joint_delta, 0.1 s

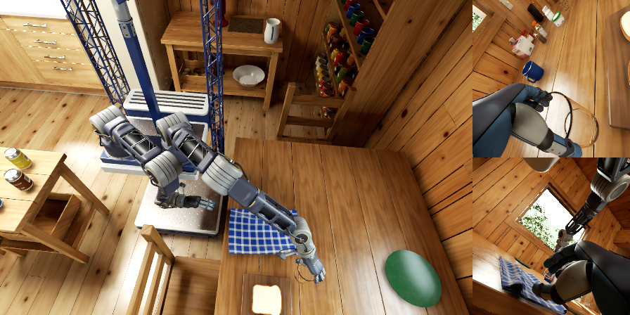R joints -54 80 -3 122 -33 -114 4, 387 294 74, -4 85 -53, 24 52 82, 27, tips 13 19 104, 18 59 105, 4 59 105, -11 59 102. L joints 38 70 -33 63 -107 -28 126, 642 707 125, 0 0 -100, -67 -74 0, 77, tips 13 6 104, 17 -85 105, 3 -83 106, -10 -81 102. Torso joints 567. Camera 866 434 1116, -59 -3 -81, -9 100 2

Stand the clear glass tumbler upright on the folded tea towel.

R500500500500500500500499t500500500i500500500m500501500r500500500 L512420575648584566330485t500485502i499514503m500503500r500500500
